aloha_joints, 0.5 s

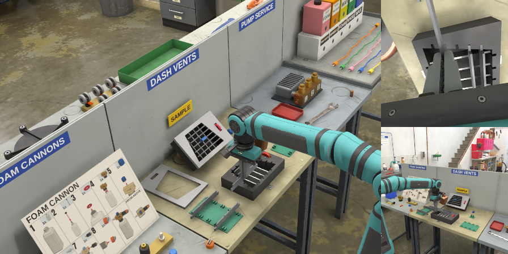R joints -5 -12 113 1 79 81, 532 40 94, 0 1 -100, 97 24 0, 2. Camera -452 914 1234, 68 -46 -58, -60 -79 -8
[-0.079, -0.202, 1.969, 0.014, 1.376, 1.406, 0.02]

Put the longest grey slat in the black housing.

[0.080, -0.199, 1.994, 0.002, 1.350, 1.248, 0.00]
